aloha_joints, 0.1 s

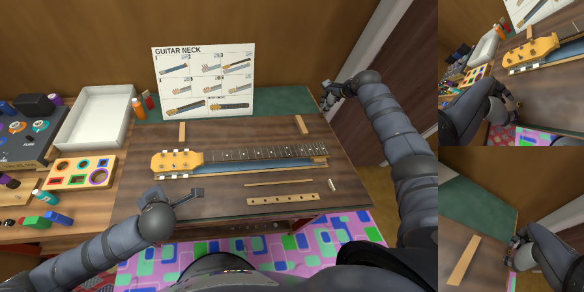R joints 41 48 -22 60 47 -58 6, 641 -537 949, 0 1 -100, 97 -24 -1, 12, tips 15 28 124, 15 66 126, 6 43 74, -10 40 66, -21 39 59. L joints 16 32 -65 134 -10 -112 87, 340 125 903, 0 0 -100, -91 -42 0, 12, tips 15 -28 125, 15 -65 125, 7 -43 74, -10 -40 66, -22 -39 59. Torso joints 789. Base. Head -9 54. Camera 122 -12 1492, 58 -9 -81, -16 -99 0
[0.279, 0.551, -1.132, 2.338, -0.178, -1.948, 1.515, 0.12, 0.015, -0.028, 0.125, 0.015, -0.065, 0.125, 0.007, -0.043, 0.074, -0.010, -0.040, 0.066, -0.022, -0.039, 0.059, 0.714, 0.830, -0.381, 1.039, 0.815, -1.020, 0.101, 0.12, 0.015, 0.028, 0.124, 0.015, 0.066, 0.126, 0.006, 0.043, 0.074, -0.010, 0.040, 0.066, -0.021, 0.039, 0.059, 0.789, 0.000, 0.000, 0.000, -0.157, 0.943]

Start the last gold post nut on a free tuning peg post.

[0.279, 0.551, -1.131, 2.337, -0.177, -1.948, 1.515, 0.12, 0.015, -0.028, 0.125, 0.015, -0.065, 0.125, 0.007, -0.043, 0.074, -0.010, -0.040, 0.066, -0.022, -0.039, 0.059, 0.824, 0.774, -0.385, 0.754, 0.862, -0.919, -0.108, 0.12, 0.015, 0.028, 0.124, 0.015, 0.065, 0.126, 0.006, 0.044, 0.074, -0.010, 0.040, 0.066, -0.022, 0.040, 0.059, 0.789, 0.000, 0.000, 0.000, -0.156, 0.943]
